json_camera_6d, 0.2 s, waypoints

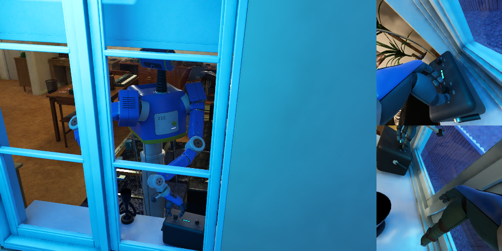R -423 416 1494, -4 92 39, 49 36 -80, 96, tips 15 -12 123, 21 106 124, 4 106 125. L -69 477 1486, -4 92 39, -100 -5 2, 35, tips 15 -22 124, 21 -72 125, 4 -72 125. Camera 1202, 4 -92 -39
{"right": {"position": [-0.423, 0.416, 1.494], "rotation": [0.871, -0.163, 0.463, 0.490, 0.358, -0.795], "gripper": 0.096, "thumb": [0.015, -0.012, 0.123], "index": [0.021, 0.106, 0.124], "middle": [0.004, 0.106, 0.125]}, "left": {"position": [-0.069, 0.477, 1.486], "rotation": [-0.033, 0.394, -0.919, -0.999, -0.047, 0.016], "gripper": 0.035, "thumb": [0.015, -0.022, 0.124], "index": [0.021, -0.072, 0.125], "middle": [0.004, -0.072, 0.125]}}

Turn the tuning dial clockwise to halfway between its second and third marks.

{"right": {"position": [-0.423, 0.416, 1.494], "rotation": [0.871, -0.163, 0.464, 0.490, 0.357, -0.795], "gripper": 0.096, "thumb": [0.015, -0.012, 0.123], "index": [0.021, 0.106, 0.124], "middle": [0.004, 0.106, 0.125]}, "left": {"position": [-0.069, 0.483, 1.488], "rotation": [-0.038, 0.391, -0.920, -0.998, -0.052, 0.019], "gripper": 0.035, "thumb": [0.015, -0.022, 0.124], "index": [0.021, -0.071, 0.125], "middle": [0.004, -0.072, 0.125]}}
